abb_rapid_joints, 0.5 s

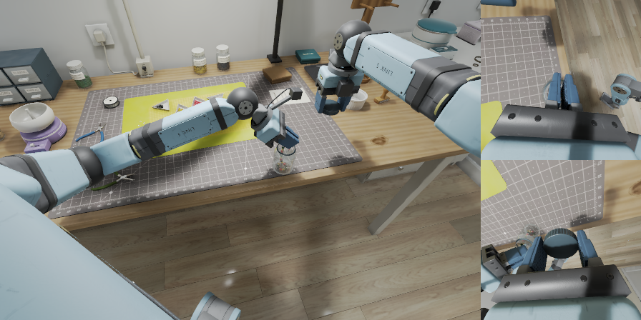R joints 84 -15 -90 33 -95 86 -171, 731 126 178, 0 0 -100, 62 -78 0, 53. L joints 32 39 -39 104 -110 58 -26, 608 178 118, 35 -68 -64, -89 -45 -1, 6. Torso joints 268. Camera 134 42 576, 56 35 -75, 53 -85 0
T_ROB_R: MoveAbsJ [83.9,-15.1,-89.8,32.5,-94.6,85.8,-170.8], vmax, fine, tool0;
T_ROB_R: g_MoveTo 52.7;
T_ROB_L: MoveAbsJ [31.8,38.7,-39.0,104.3,-109.8,57.6,-26.3], vmax, fine, tool0;
T_ROB_L: g_MoveTo 6.3;
Set_torso [268.2];

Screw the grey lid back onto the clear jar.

T_ROB_R: MoveAbsJ [83.9,-15.1,-89.8,32.6,-94.6,85.8,-170.7], vmax, fine, tool0;
T_ROB_R: g_MoveTo 42.7;
T_ROB_L: MoveAbsJ [32.2,38.9,-38.8,104.8,-109.7,58.1,-25.7], vmax, fine, tool0;
T_ROB_L: g_MoveTo 21.3;
